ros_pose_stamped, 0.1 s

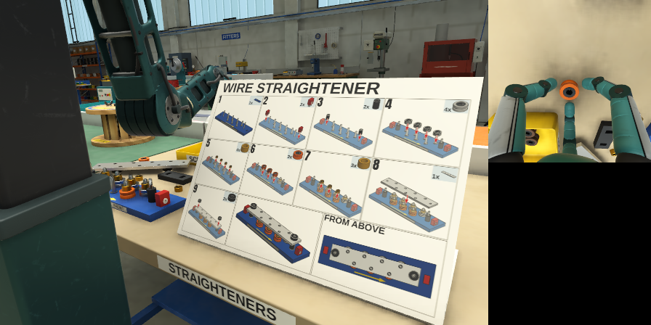R 476 -3 23, 0 0 -100, -78 63 0, 47, tips 0 -32 153, 28 16 153, -28 16 153. Base. Camera -302 -371 295, 87 40 -28, 40 -92 -5
pose: {position: {x: 0.4764, y: -0.0027, z: 0.0234}, orientation: {x: 0.430, y: -0.903, z: -0.001, w: 0.000}}
gripper: {position: 0.0473}
thumb: {thumb_x: 0.0000, thumb_y: -0.0322, thumb_z: 0.1526}
index: {index_x: 0.0276, index_y: 0.0159, index_z: 0.1528}
middle: {middle_x: -0.0276, middle_y: 0.0159, middle_z: 0.1528}
base: {forward: 0.0000, left: 0.0000, turn_left: 0.000}

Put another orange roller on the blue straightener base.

pose: {position: {x: 0.4763, y: -0.0026, z: 0.0181}, orientation: {x: 0.426, y: -0.905, z: -0.001, w: 0.000}}
gripper: {position: 0.0472}
thumb: {thumb_x: 0.0000, thumb_y: -0.0323, thumb_z: 0.1528}
index: {index_x: 0.0273, index_y: 0.0162, index_z: 0.1529}
middle: {middle_x: -0.0276, middle_y: 0.0156, middle_z: 0.1529}
